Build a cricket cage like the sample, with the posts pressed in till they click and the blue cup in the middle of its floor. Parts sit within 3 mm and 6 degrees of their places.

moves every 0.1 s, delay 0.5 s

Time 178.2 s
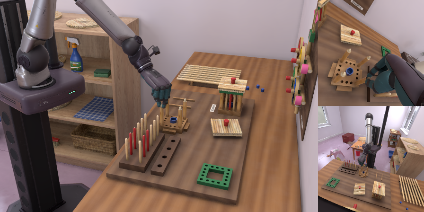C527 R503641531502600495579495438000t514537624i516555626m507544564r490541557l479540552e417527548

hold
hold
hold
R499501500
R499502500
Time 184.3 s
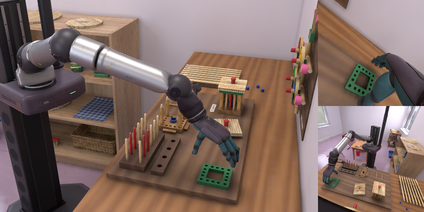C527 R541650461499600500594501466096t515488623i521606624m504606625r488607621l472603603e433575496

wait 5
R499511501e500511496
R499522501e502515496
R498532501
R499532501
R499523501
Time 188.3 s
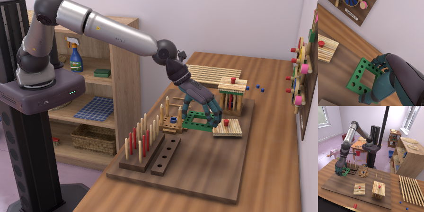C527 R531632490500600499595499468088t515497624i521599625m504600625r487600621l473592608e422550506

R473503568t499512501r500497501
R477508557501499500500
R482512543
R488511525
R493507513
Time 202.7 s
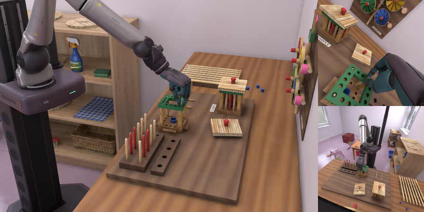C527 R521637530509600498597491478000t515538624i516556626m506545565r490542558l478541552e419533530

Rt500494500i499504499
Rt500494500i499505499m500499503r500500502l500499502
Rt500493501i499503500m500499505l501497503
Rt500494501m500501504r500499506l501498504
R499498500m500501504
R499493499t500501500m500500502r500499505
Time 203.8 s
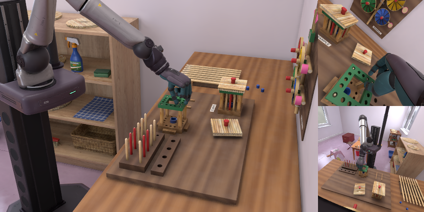C527 R521638530509600498597491478010t515529625i515563626m506545570r490541563l479539556e420533530

R446492475m500499501
R441497473
R440503472
R443508474500500501500
R454515479
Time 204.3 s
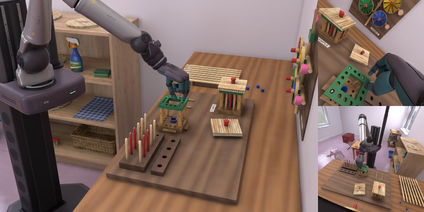C527 R517632529509600498597491478007t515531624i515562626m506544573r490540566l478539559e413531529

R468519486
R481517492
hold
hold
hold
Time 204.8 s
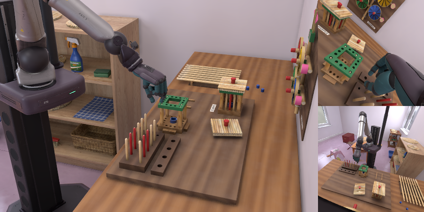C527 R496631519509600498597490478006t515531624i515562626m506543574r490540566l478539559e396525529

hold
hold
R499506500
R499511500
R499515501
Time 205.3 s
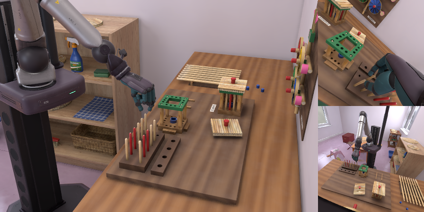C527 R488636515509600498597491478006t515531624i515562626m506543574r490540566l478539559e395525530

R499514501
R499510500
hold
hold
hold
hold
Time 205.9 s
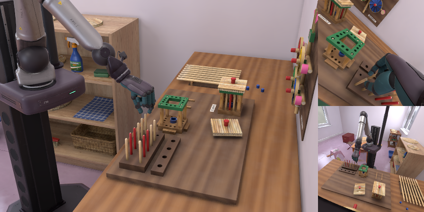C527 R488639515508600498597491478006t515531624i515562626m506543574r490540566l478539559e398525533

Rt500505500i501494500
hold
Rt500505500i501494500
Rt500505500i501494500
Rt500501500i500497500
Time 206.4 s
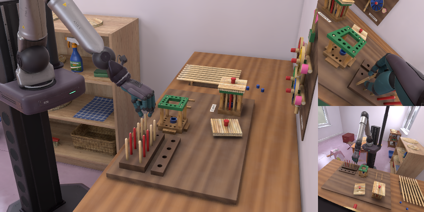C527 R488642515508600498597491478006t515531624i515562626m506543574r490540566l478539559e403525535

Rt501505498i501494497m500500499r500500499
R499498501t501507497i501492496m500500497r500500497l501500497
R499492501i501494497
R499485501t500509498i501492498m500500497r500500497
R499478500m500500497r500500497l501501498e468503472
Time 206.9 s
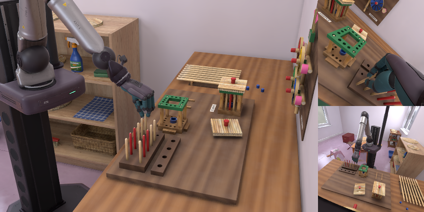C527 R488642515508600498597491478000t515536625i516556627m506543574r490540566l478539559e403525536

R500469500m500500497l501501498e459505468
R501458500m500500497r500500497l500501498e455505472
R504448503e457504481
R510441509m500500497r500501497l500501498e466502490
R519440515
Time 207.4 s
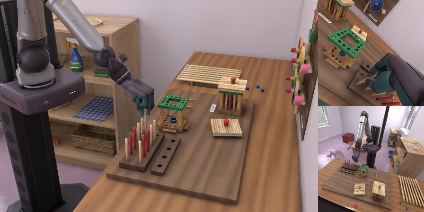C527 R488640515508600498597491478000t515537624i516556626m506543570r490540563l479539556e400524534

R531446523
R542456530
R551471536m500501499r500501499
R556484539e549506499
R558494540e555511497
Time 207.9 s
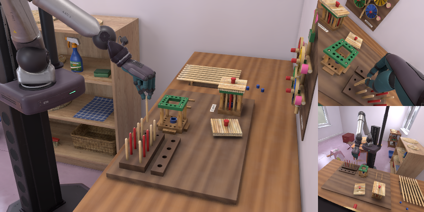C527 R490623516509600497597491477000t515537625i516555626m507544566r490541559l479541553e385526526

R555500539
R545506532
R533510524
R518509514
R508506506
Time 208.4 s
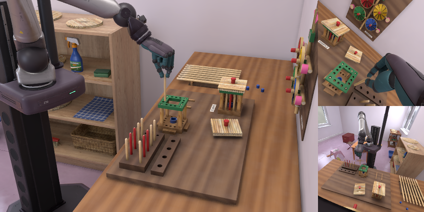C527 R508609528508600498597492478000t515537625i516555626m507545564r490542557l479541552e392526526

hold
hold
hold
hold
R499503500501500500500
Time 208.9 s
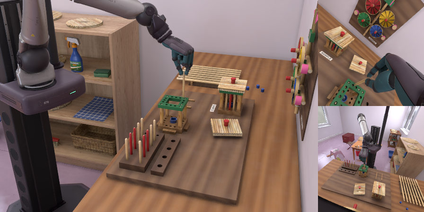C527 R523612538508600498597492477000t515537625i516555626m507545564r490542557l479541552e409531525

R499506499501500501500
R499509499
R498508499
R498506500
hold
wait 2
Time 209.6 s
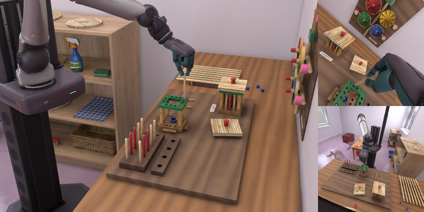C527 R523613538508600498597492477000t515537625i516555626m507545564r490542557l479541552e411531525

hold
R499511500
R499525500
R499543500e519508500
R499553500e524510502
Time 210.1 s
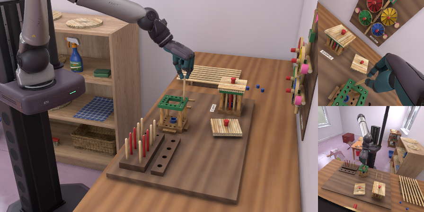C527 R523616538507600499597492477000t515537625i516555626m507545564r490542557l479541552e412532525

R498552500
R498543500
R497527500
hold
R498504500
hold
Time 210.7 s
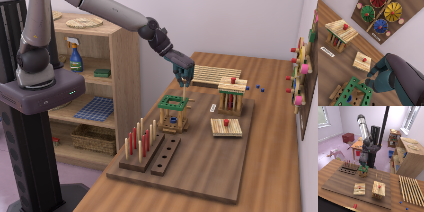C527 R524626538507600498597493477000t515537625i516555626m507545564r490542557l479541552e416534525

hold
hold
Rt501504499i501496499
Rt501500500i500499500
Rt500498500i500502500
